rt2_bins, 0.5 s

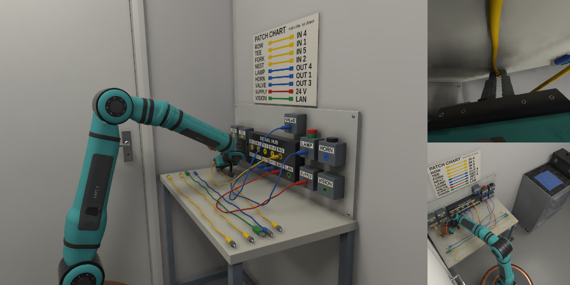R 735 206 17, 3 81 -58, -100 4 0, 12. Camera 63 -1054 406, 45 88 -18, 89 -46 -3

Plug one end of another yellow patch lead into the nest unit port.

0 128 128 128 128 128 128 255
